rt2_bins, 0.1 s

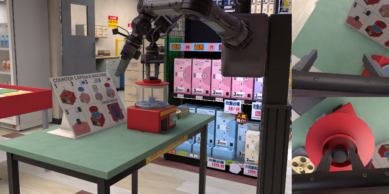R 469 25 253, 0 0 -100, 65 76 0, 39. L 533 309 304, 41 7 -91, 17 -98 0, 106. Base. Camera 66 1577 420, 27 -95 -16, -96 -27 1

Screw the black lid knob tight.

0 128 128 128 128 128 129 208 128 128 128 128 128 128 10 128 128 128
